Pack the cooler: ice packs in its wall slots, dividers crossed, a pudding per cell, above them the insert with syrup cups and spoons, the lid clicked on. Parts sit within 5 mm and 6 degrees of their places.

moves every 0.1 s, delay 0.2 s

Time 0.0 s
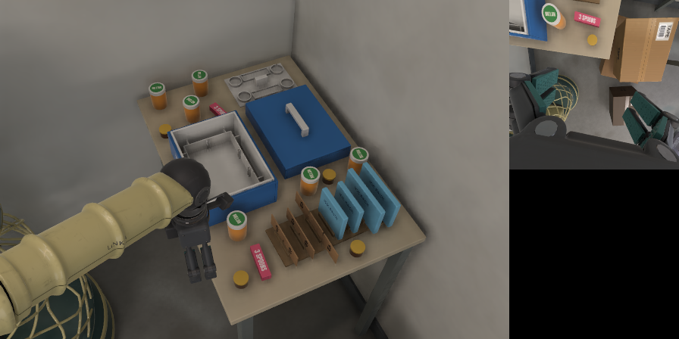C553 R470721363499600500526500404112e396624278

hold
B505500506
B516500520
R502501503 B530501537
R504503504 B541502550
R503502504 B547502556
B548502556
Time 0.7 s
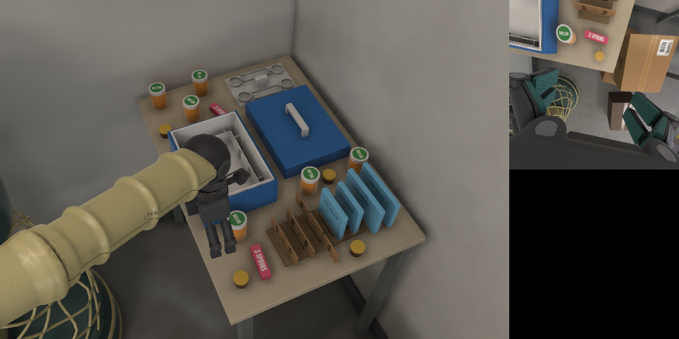C553 R485722386499600500536501407112e420624293

R498498501 B542502551
B531501538
B516501519
R496497496
R496497495
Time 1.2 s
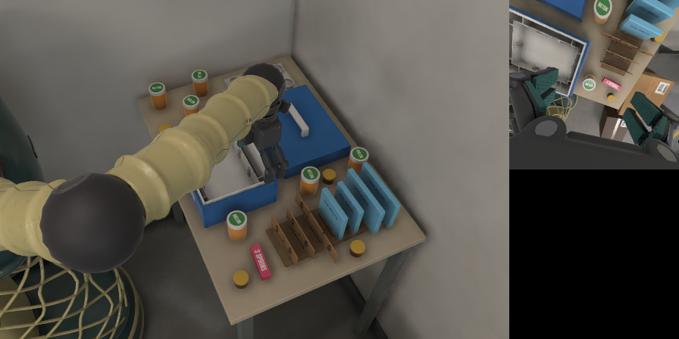C553 R504722424499600499551500414112e453623322

hold
hold
R500500501
hold
hold
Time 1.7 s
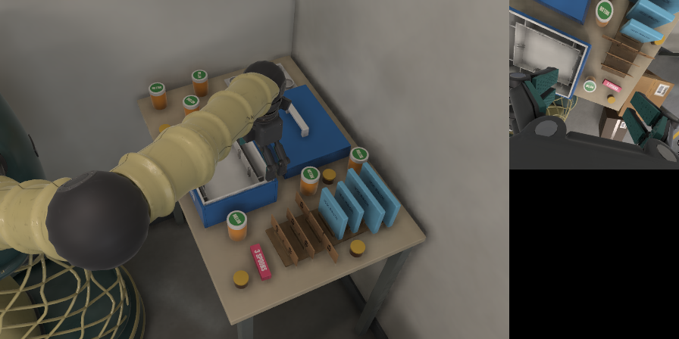C553 R504721423499600500551500414112e454624321

hold
hold
R499491500500500500460
R500482500500499500460
R506482501500496500460
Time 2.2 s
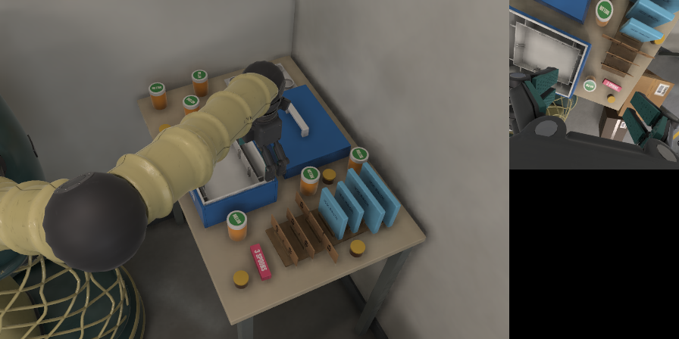C553 R504720423499600500551501414112e453623321

R515488502500491500460
R526501503500485500460e513511505
R534512503500480500472e520518509
R541518503500475500500e523521512
R545519504500472499500e524522514
